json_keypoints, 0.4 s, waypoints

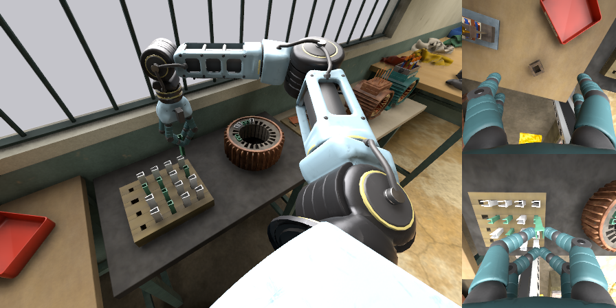R 492 -282 215, 1 -1 -100, -26 -96 1, 9, tips 19 -12 130, 19 14 131, -19 6 130, -19 -5 130. L 511 295 287, 0 0 -100, 0 -100 0, 112, tips 19 66 131, 19 -66 131, -19 -66 131, -19 66 131. Base. Head -49 46. Camera 107 -61 590, 45 -52 -72, -75 -66 0
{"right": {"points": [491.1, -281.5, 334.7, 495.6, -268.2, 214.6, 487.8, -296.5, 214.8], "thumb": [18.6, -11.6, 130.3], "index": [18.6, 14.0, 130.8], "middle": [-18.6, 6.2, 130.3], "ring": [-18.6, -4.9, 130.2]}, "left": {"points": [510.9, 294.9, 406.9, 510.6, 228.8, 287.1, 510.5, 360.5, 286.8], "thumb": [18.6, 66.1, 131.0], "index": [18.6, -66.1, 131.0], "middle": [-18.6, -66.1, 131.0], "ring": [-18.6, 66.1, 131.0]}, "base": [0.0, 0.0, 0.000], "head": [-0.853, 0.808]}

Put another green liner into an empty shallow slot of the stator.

{"right": {"points": [444.3, -399.0, 333.9, 440.4, -392.1, 213.8, 451.0, -409.1, 214.2], "thumb": [18.6, -3.2, 126.8], "index": [18.6, 0.1, 125.1], "middle": [-18.6, -6.6, 124.3], "ring": [-18.6, 7.0, 124.1]}, "left": {"points": [510.7, 294.8, 407.0, 510.6, 228.9, 287.0, 510.5, 360.6, 286.9]}, "base": [0.1, 0.1, 0.000], "head": [-0.851, 0.807]}
